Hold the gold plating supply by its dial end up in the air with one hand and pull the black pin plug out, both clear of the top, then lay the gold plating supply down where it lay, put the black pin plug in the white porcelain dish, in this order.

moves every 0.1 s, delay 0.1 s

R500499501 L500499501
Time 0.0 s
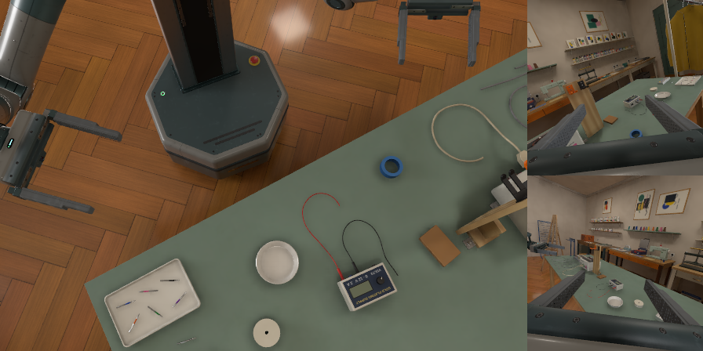C572 R432681308596507474473501404128e345737381 L592698373486507401403517515128e560759475

R500501501 L500501501
R500506501e500507499 L500507501e500507499
R500515501e500516499 L500515501e500516499
R500523501e501524500 L500524501e499524500
R500531501e502530503 L500531501e496528501
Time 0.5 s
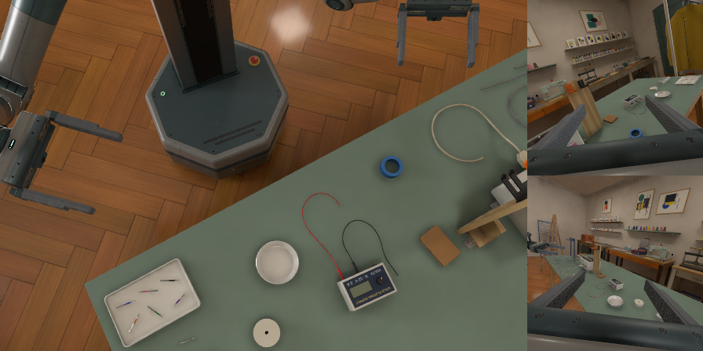C572 R432684308596507474473501404128e345741381 L592702373486507401403517515128e560762475

R500531501e501530502 L500531501e497529501
R500531502e501530502 L500531501e497529501
R500528502e500528500 L500528501e499528500
R500527502e500528500 L500527501e500528500
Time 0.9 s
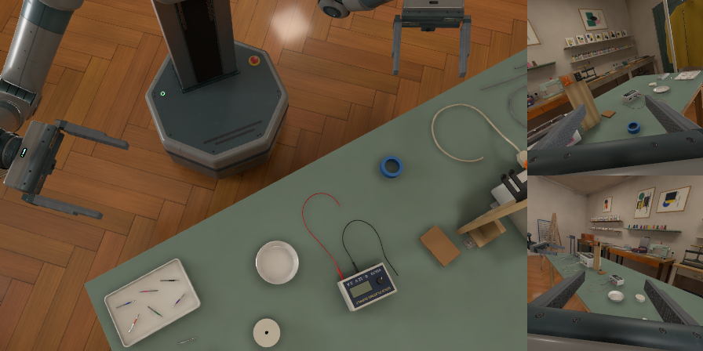C572 R432694308596507474473501404128e345750382 L592712373486507401403517515128e559772475

R500526501e500527499 L500526501e501528499
R500526501e500528499 L500527501e501528499
R500527501e500528499 L500527501e500528499
R500527501e500528499 L500527501e500528500
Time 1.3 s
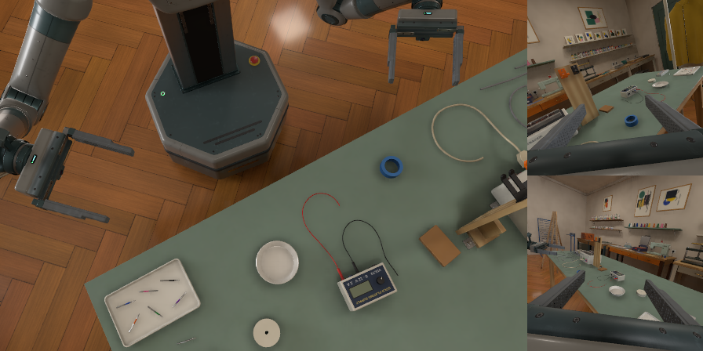C572 R432703308596507474473501404128e345759382 L592721373486507401403517515128e559781475

R500525501e500527499 L500526501e501527499
R500521501e499525496 L500521501e504526498
R500514501e499518495 L500514501e505520498
hold
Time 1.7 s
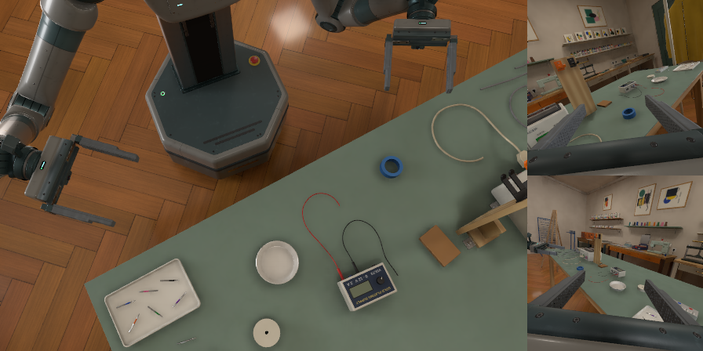C572 R432711308596507474473501404128e345767382 L592729373486507401403517515128e559789475

hold
hold
hold
R511501499502501502460 L493501492503502499500
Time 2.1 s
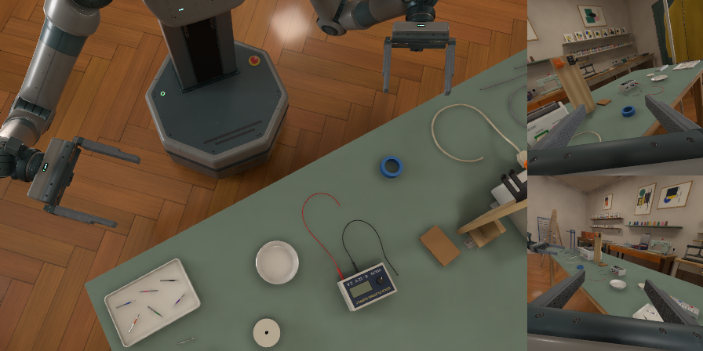C572 R432712308596507474473501404128e345768381 L592730373486507401403517515128e560790475

R524503496505502505460 L484503480506504497500
R543505492509504509460 L473504465510507495500
R556507489512505513460 L465506454513510494500
R564507488514506515460e516467443 L461506447515511493500e534480455
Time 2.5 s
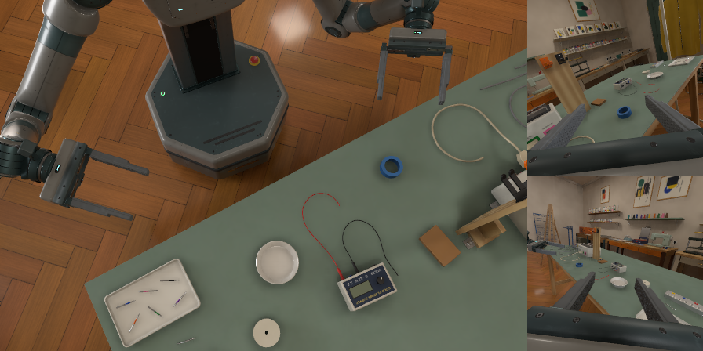C572 R443714306594517472470507405056e345763373 L585731364480516403405520523128e566787469

R568508487515507516460e531467436 L459507443516512493500
R569508487515507516500e546470434 L460507441516512492500
R570507488515507516500e558471434 L461507440517513492500
R570507488515507516500e569471437 L464506439517513492500
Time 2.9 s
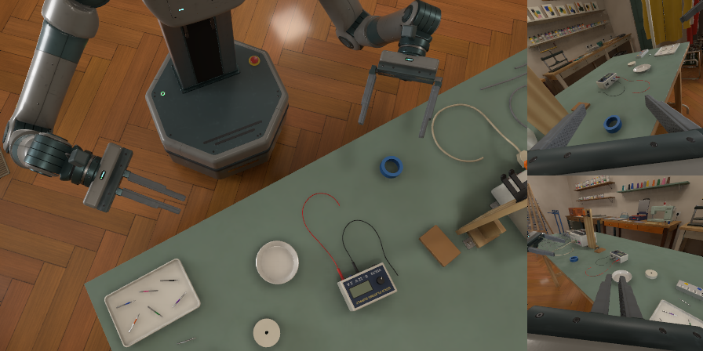C572 R465717301588537470462517409016e356753353 L572733345470535411411522539128e576779451

R570507488515507516500 L467506437517513492500
R570507488515507516500 L472506436517512492500
R570507489515507516500 L476506435517512492500
R570506490515507516500 L482505434517512492500
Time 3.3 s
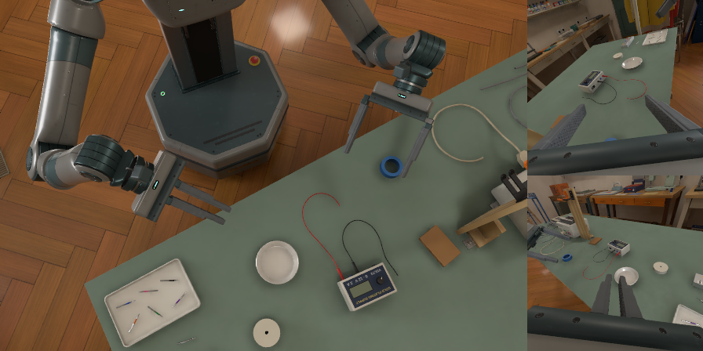C572 R487720296578556473452526416016e380743335 L562736325462553424419521555128e581766428

R570506490515507517500 L487504433517512492500
R570506490515507517500 L494504432516512492500
R569506491515506516500 L500504432515511492500
R564505492513506515500e582461491 L506503435514510493500
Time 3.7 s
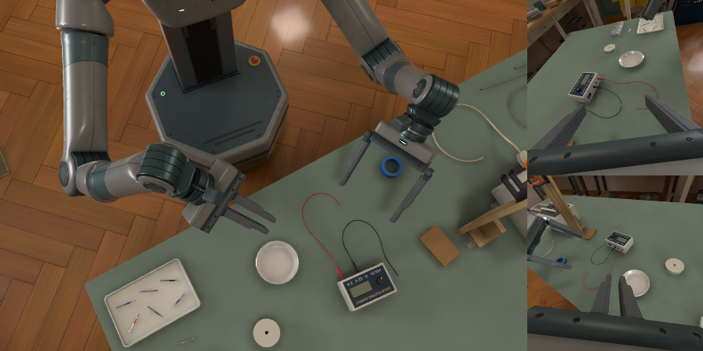C572 R509723292565573479442530425016e407731325 L559738303458569441429516569128e581748405

R558505493512506514500 L510502440512509494500
R546503495509505511500 L512501447511508494500
R533502498507503508500 L512501455509506495500
R522501499505502505500 L511500460507505495500
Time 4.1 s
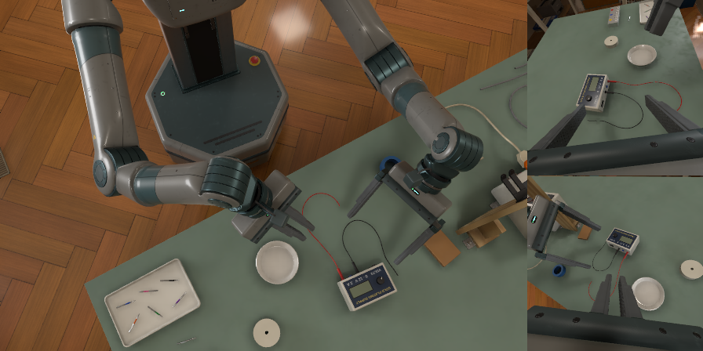C572 R525724289553583486434531432016e427720324 L562739284457579455437510577128e576727388

R514500499503502503500 L509500465506504496500
L508500470505504496500
L506500478504503497500
R501499501 L503500488
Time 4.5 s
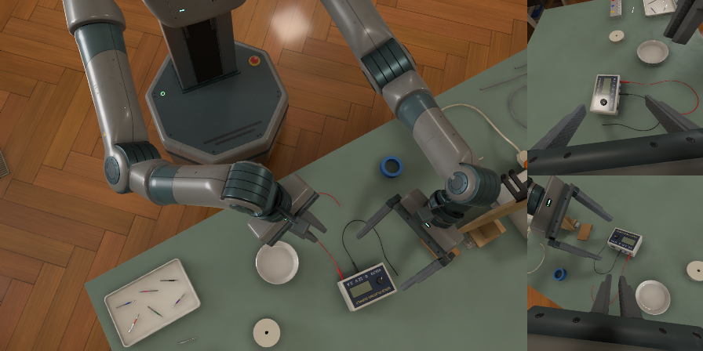C572 R529725288551585488432531434016e432717325 L565740274458583463442507581128e569706378

L501499495
hold
hold
hold
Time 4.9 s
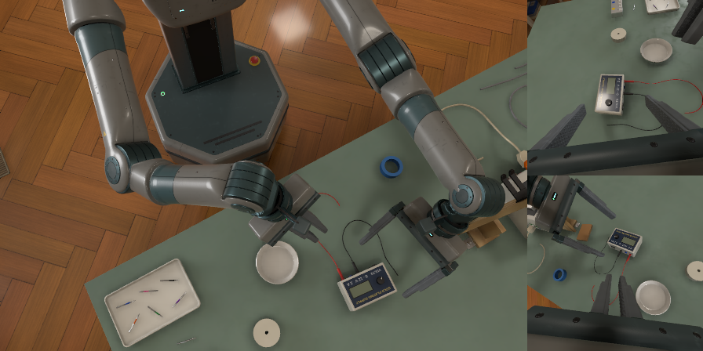C572 R529725288551585487432531434016e432717325 L566740272459583464442507581128e567701376

hold
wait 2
R499498501 L497498504
R498498501 L496498504
hold
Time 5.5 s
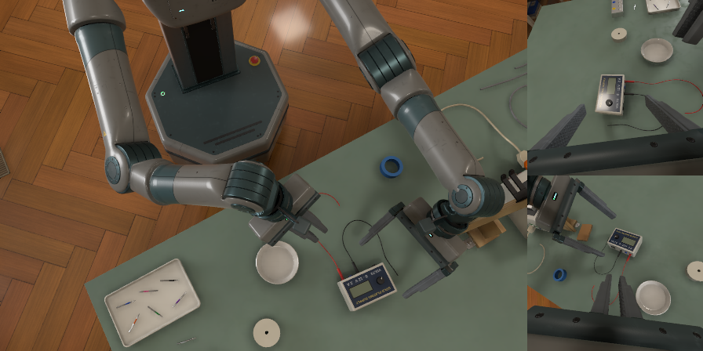C572 R529725288551585487432531434016e432717325 L566740272459584464442507581128e567702376

hold
hold
L498500503
L497509501
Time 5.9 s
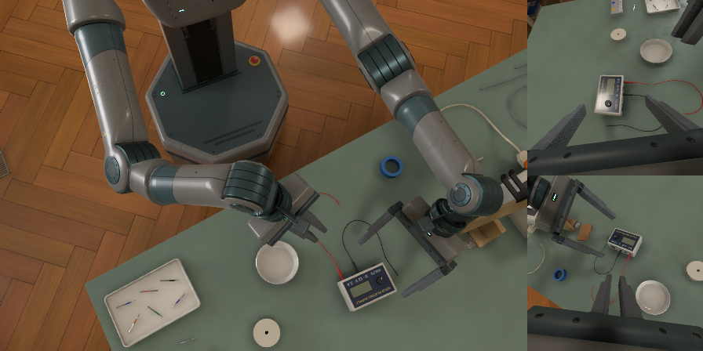C572 R529724288551585487432531434016e432717324 L565740272459583463442507581128e567703376

L496520499
L494532497
L493537496
L493535496
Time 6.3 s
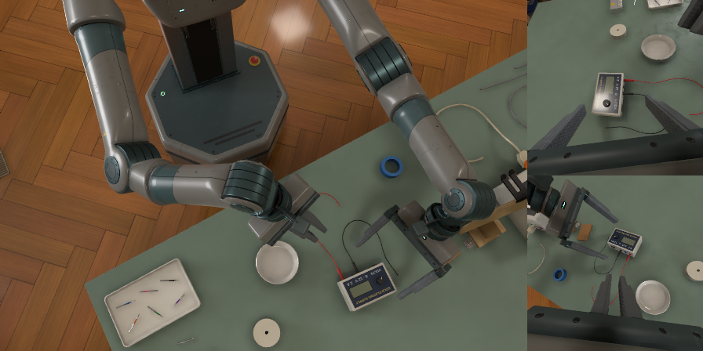C572 R529724288551585487432531434016e432717324 L564748271459583464442507581128e565706376

L494529497
L496518500
hold
L498502502
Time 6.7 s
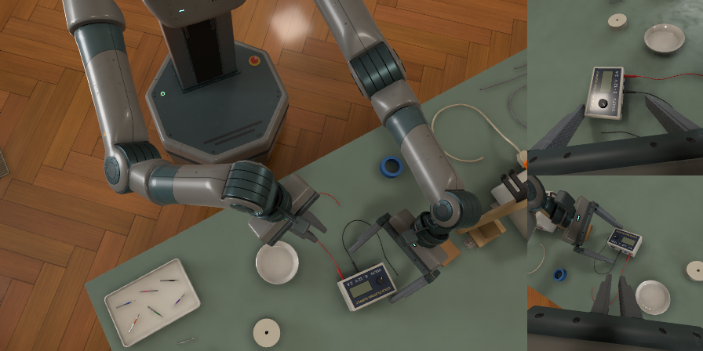C572 R529724288551585487432531434016e432717324 L563756270459584464442507581128e564709375

L499499502500499499460
L498499502500500499460
L498499503500500500460
L498499503500500500460
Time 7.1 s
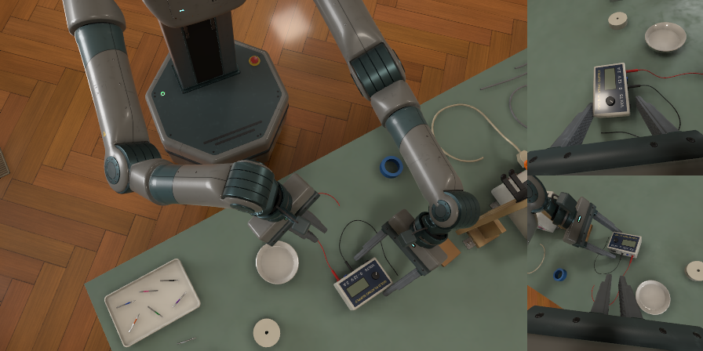C572 R529724288551585487432531434016e432717324 L563756270459584464442507581080e563709375

L499498503500500500460
L499500502500500500490
L499500502500500500490
L499500502500500499490
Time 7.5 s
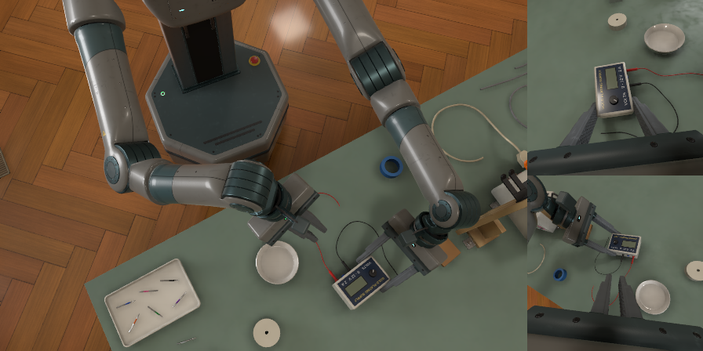C572 R529724289551585487432531434016e432717324 L563756270459584464442506581070e563707375

hold
hold
hold
hold
hold
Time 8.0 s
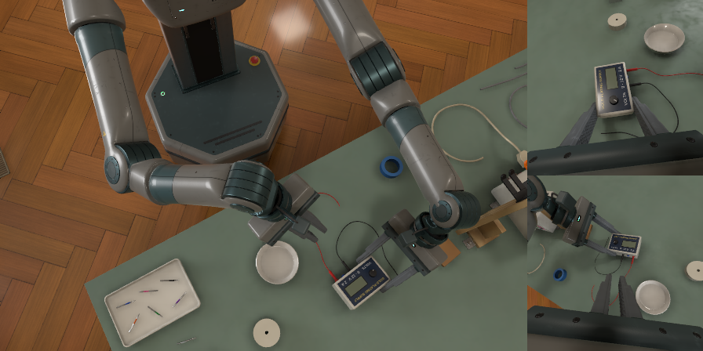C572 R529724289551585487432531434016e432717324 L563756270459584464442506581070e563707375

R503501499 L499490502499499499500
R506503496 L499480503498499498500
R509504494 L497471504495500496500
R510504493 L495466506492500495500
R512505492 L494466508489500493500
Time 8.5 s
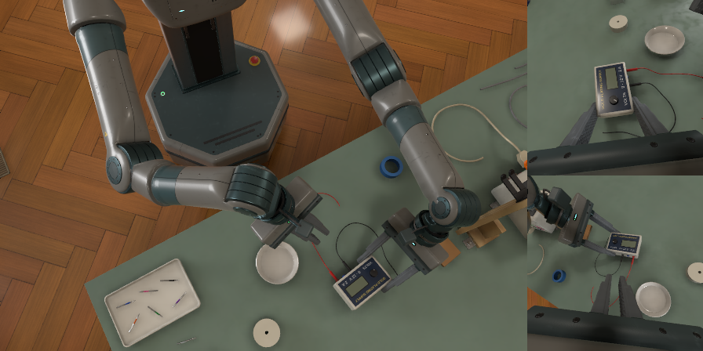C572 R531726287551585488432531434016e434716325 L563750270462584462442511581070e566713377

R515507490 L492467509486501491500e518533520
R516508488500499500500 L492469510484501490500
R516508489 L491472510484501489500
R513507490 L491474510485501490500
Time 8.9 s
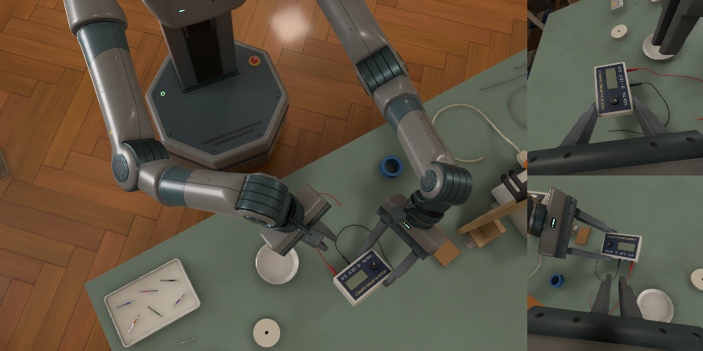C572 R536728283551585488432531433016e438714326 L561741272471581449444529578070e572724384

R510505493 L492479508488501492500
R506503495 L493485506491501494500
hold
L497495502
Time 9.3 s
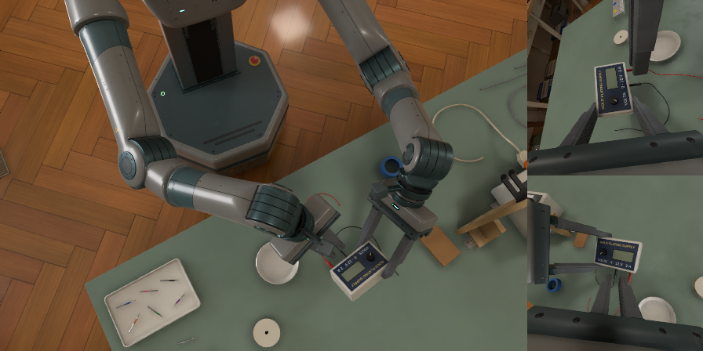C572 R539730281551585488432531433016e441713326 L559735275477576439448544573070e574729388

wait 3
R499499501
L500497501
L501497500
hold
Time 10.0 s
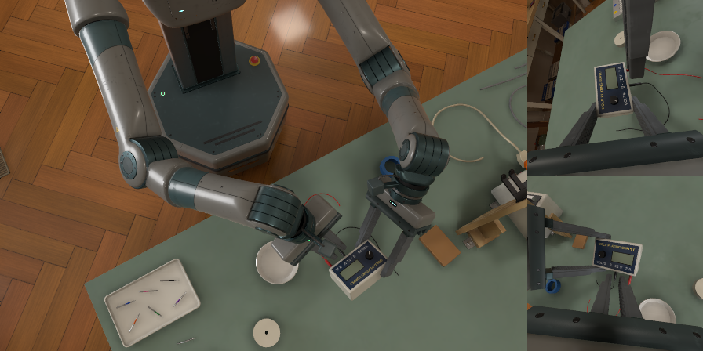C572 R539730280551585488432531433016e441713326 L559734275478575438448545573070e574729388

hold
hold
R503505501
R507511500
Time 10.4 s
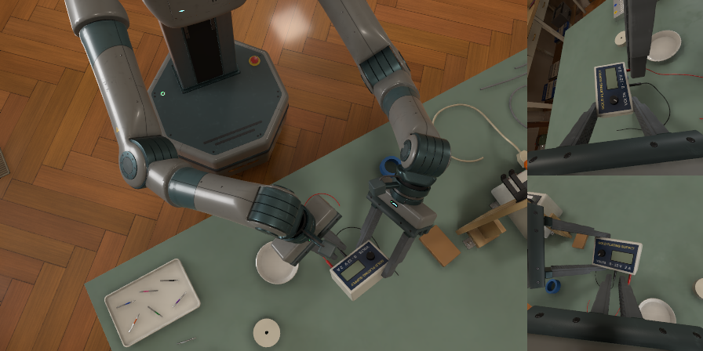C572 R540731280551585488432531433016e441713326 L559734274478575438448545573070e574729388

R511517499500500499500
R512519499 L499498501499500501500
R511519499500501499500 L499498501
R509517500
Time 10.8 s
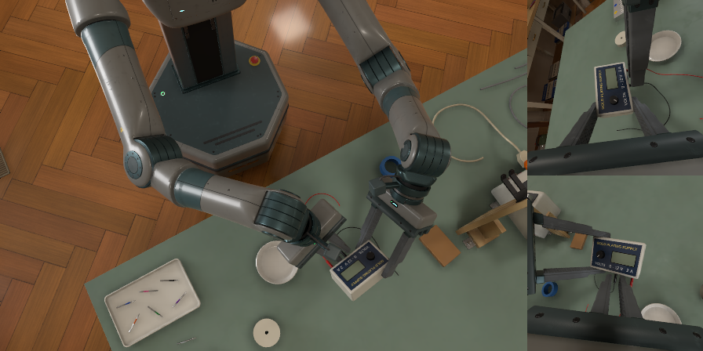C572 R543737280551585488432531433016e443716328 L559734274477575438448545573070e574729388

R506511500
L499498501
hold
R500499501500500500484
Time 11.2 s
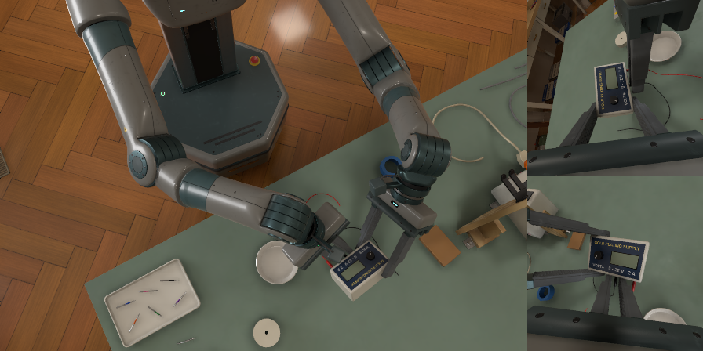C572 R545740279551585488432532434016e444717328 L559734274477575438448545573070e574729388

hold
hold
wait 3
R497500504
R495502507
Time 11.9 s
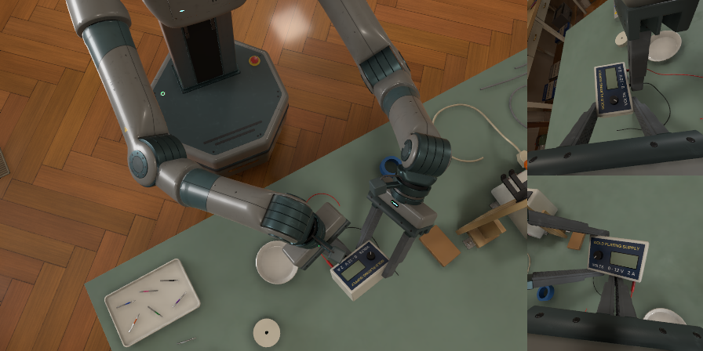C572 R545740279551585488432531434004e444717328 L559734274477575438448545573070e575729388

R492504511
R490506515
R487508518e490519502
R487509517
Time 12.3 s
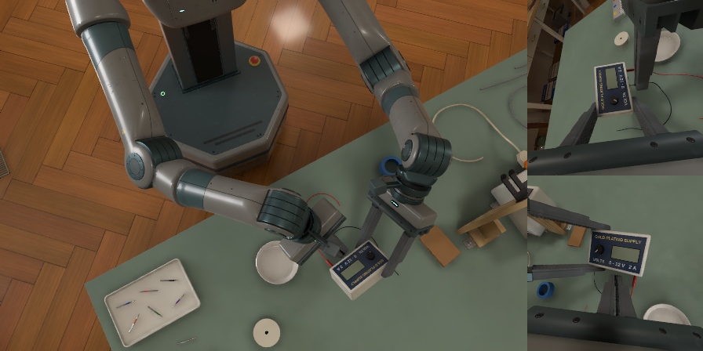C572 R543742283551585488432531434004e441721328 L559734274477575438448545573070e574729388

R490506512
hold
R497500503
hold
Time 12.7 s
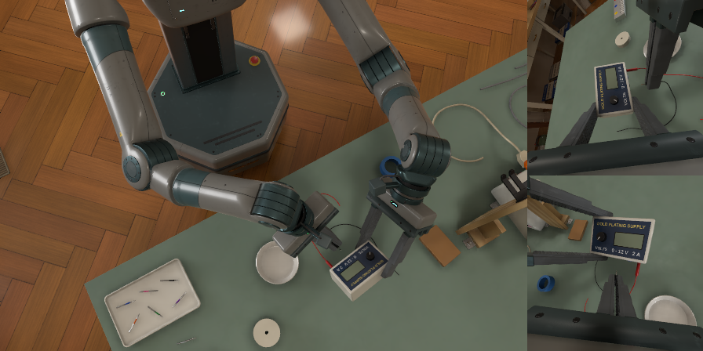C572 R541743286551585488432532434004e439725329 L559734274477575438448545573070e574729388

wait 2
R497499502499500501500 L501502500502500502500
R496498503497500503500 L502506498505500504500
R493497504495501505500 L504512496510500507500
R492497505494501507500 L505516494513500510500
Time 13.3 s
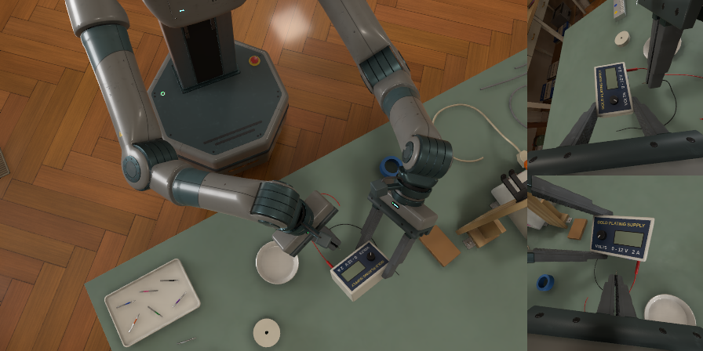C572 R540743286550586487432529433004e438724329 L559736274475577441447541574070e573727386

R490496506493501509500 L506519493515499512500
R489496506492501510500 L506521493515499513500
R489495506491501510500 L506522494514499511500
R489496506492501509500 L505523495512499510500
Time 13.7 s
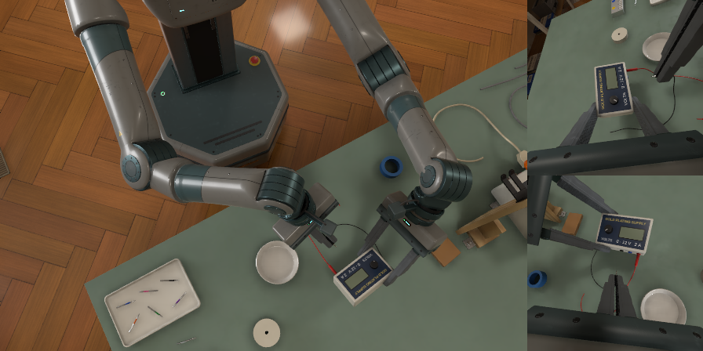C572 R537743288541589479428517432004e439722328 L562743271465582454443520580070e569716380

R490496506493501508500 L503524497509499507500
R491496506494501507500 L501525499506499504500
R492496505495501507500 L500524501
R494497504496501505500 L500518502
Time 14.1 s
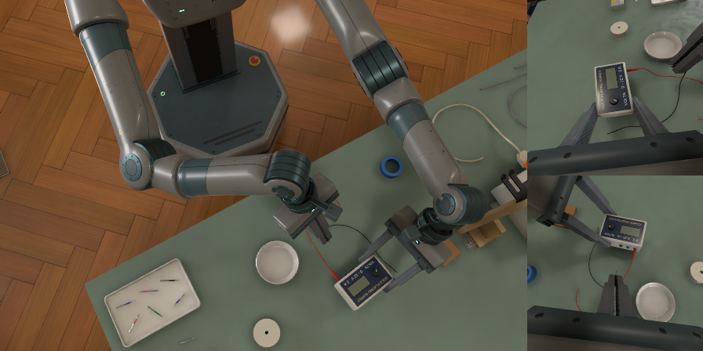C572 R534742289533590472427505432004e439720327 L563751269459583463442507581070e564706375

R496498503497501504500 L499512503
hold
hold
hold
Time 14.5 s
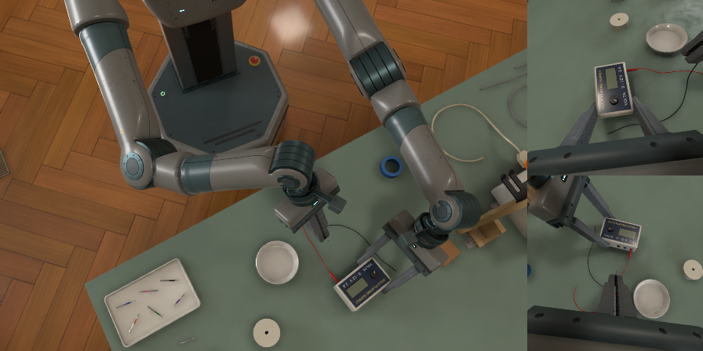C572 R533741290529591469426500433004e440719327 L563755269459583463441507581070e563708375

hold
R490500496501501500500e492497496 L499500503500500500526
R479500490501503501500e483493492 L498501503
R464501482502506501500e471494489
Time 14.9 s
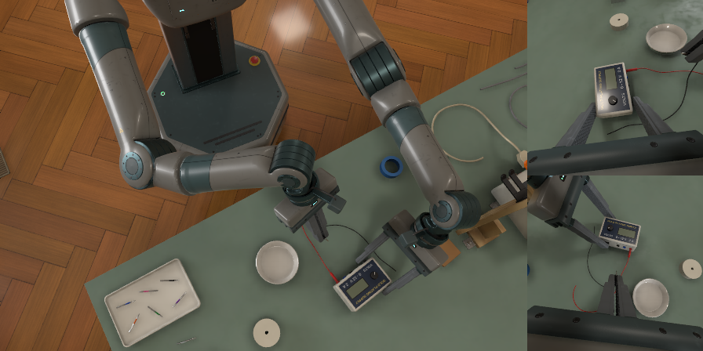C572 R531742289528591469425500434004e438718326 L563756269459583463441507581096e563708375

R454503477502508502500 L498498503
R448507474503508502500 L499489504
R450510475503507502500 L500479505
R459510480502505502500 L501465507
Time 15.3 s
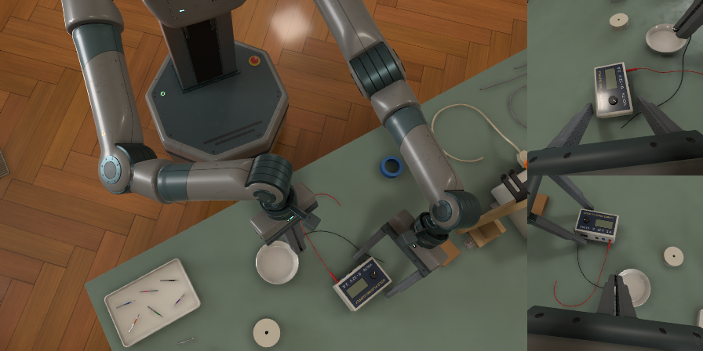C572 R516744281524592469420500440004e426718323 L563754269459584463441507581096e564708375

R470508485501504501500 L500454511
R482504492 L496450518
L490451526
L485456531e517515512
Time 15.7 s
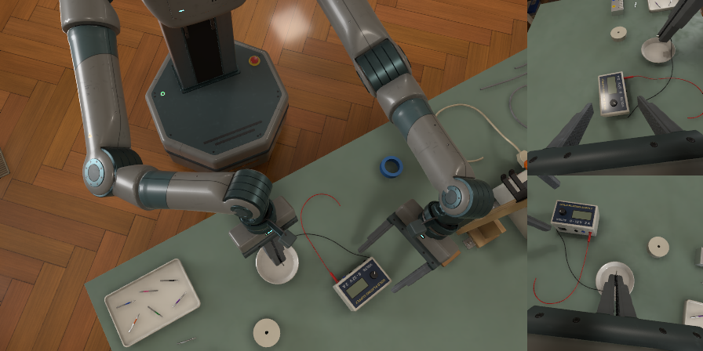C572 R508746278522593469418500443004e421719323 L563739273460584463441507581096e568708377

L483461532
L485469527
L488478521
L492487513
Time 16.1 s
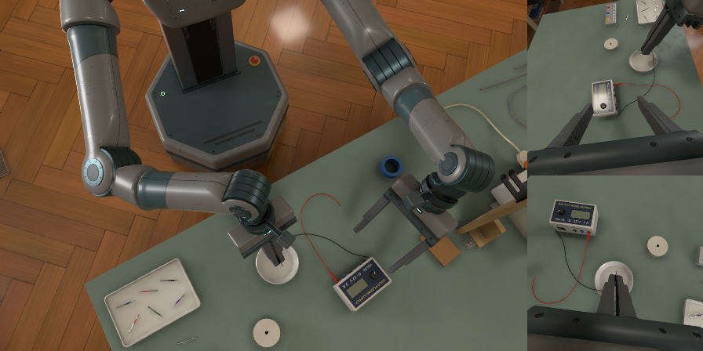C572 R508746278522593469418500443004e420719323 L558729282460583462441508580096e572713381

hold
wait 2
L499498501
hold
R500503500
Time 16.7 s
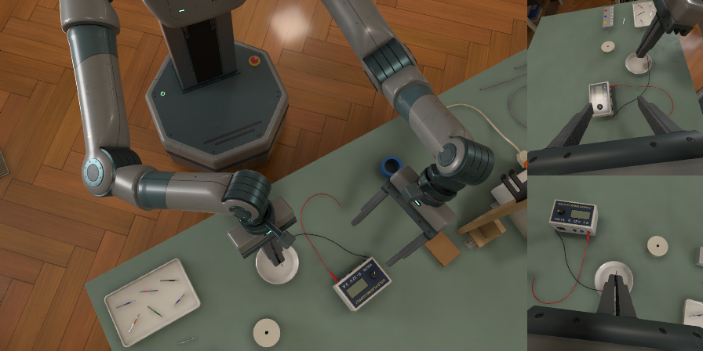C572 R508746278522593469418500443004e420719323 L557727284459583463441507581096e573714381

R501512499
R502521498
R502528498
R502527498
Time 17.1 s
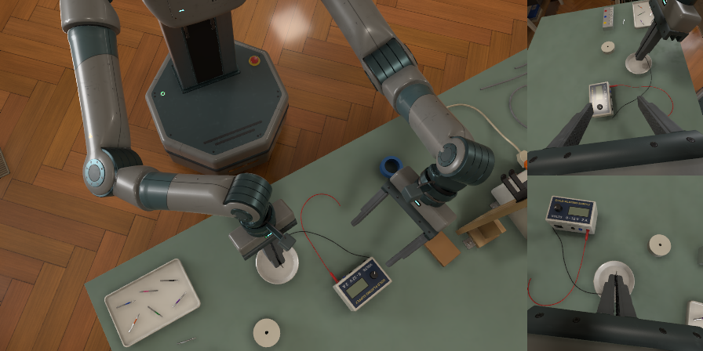C572 R509751277522593469418500443004e420722323 L557727283459583463441507581096e573713381

R501523499
R501516500
hold
hold
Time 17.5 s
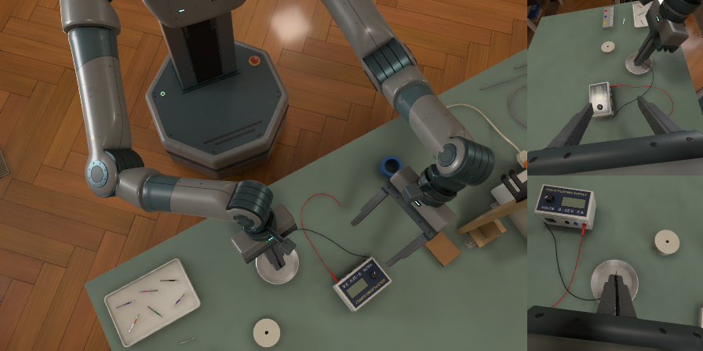C572 R509758276522593469418500443004e420725324 L557727283459583463441507581096e573713381

hold
hold
R499499501500500500522
hold
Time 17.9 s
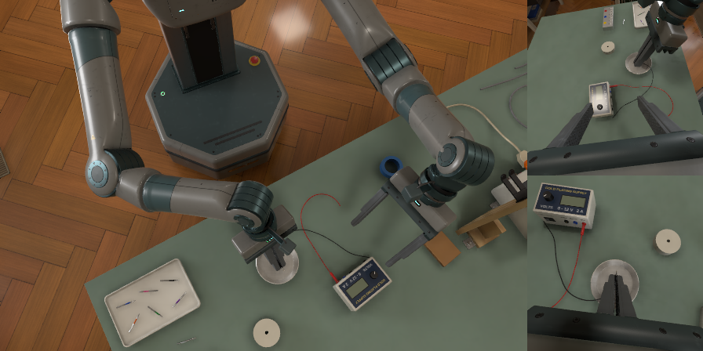C572 R509758276522593469418500443022e420725324 L557727283459583463441507581096e573713381

hold
hold
R499498501
R498491502
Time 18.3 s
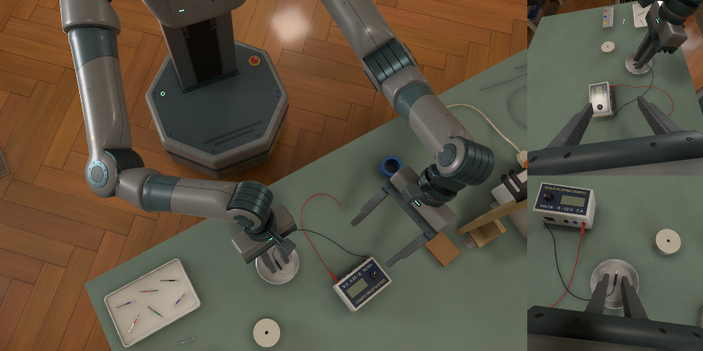C572 R509758276522593469418500443026e420725324 L557727283459583463441507581096e573713381

R497481504
R496469506
R495461508
R493452511
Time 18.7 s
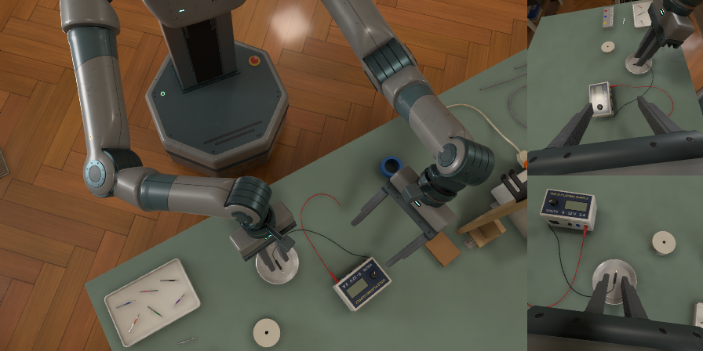C572 R508751278522593469418500443026e419721323 L557727283459583463441507581096e573713381

R490446514e494459489
R489443515e488447487
R488445515e485442488
R490455513e488452492
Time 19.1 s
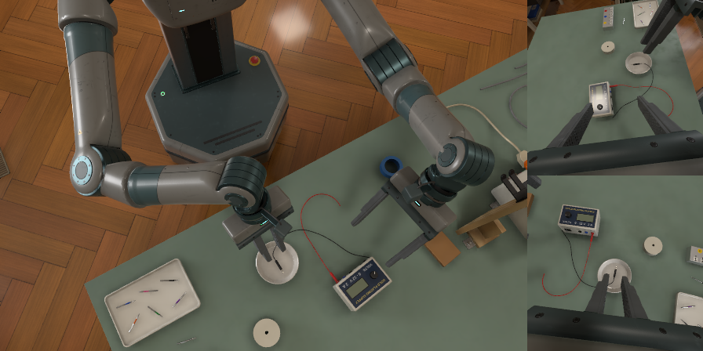C572 R505734282522592469418500443026e416707320 L557727284459583463441507581096e573714381

R493466511e493463495
R495480507e495479498
hold
R499495502
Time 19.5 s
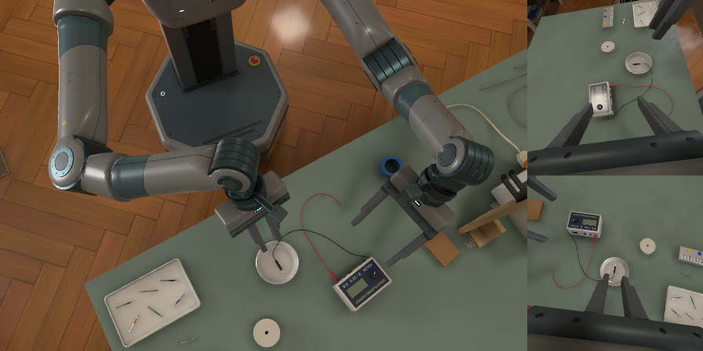C572 R504725284522593469418500443026e413698319 L557727283459583463441507581096e573713381

hold
hold
hold
hold
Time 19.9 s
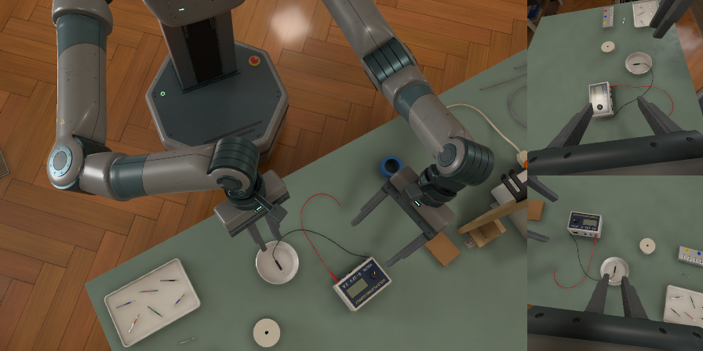C572 R504725284522593469418500443026e413698319 L557727283459583463441507581096e573713381

hold
hold
hold
hold
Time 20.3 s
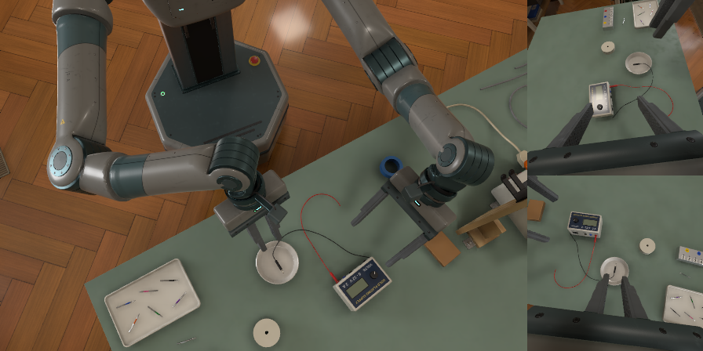C572 R504725284522593469418500443026e413698319 L557727283459583463441507581096e573713381

hold
hold
hold
hold
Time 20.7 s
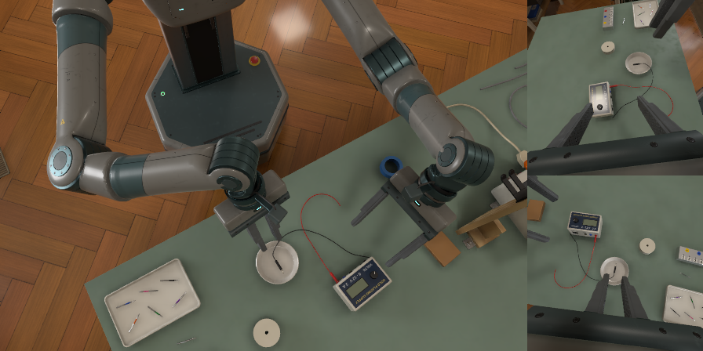C572 R504725284522593469418500443026e413698319 L557727283459583463441507581096e573713381

done
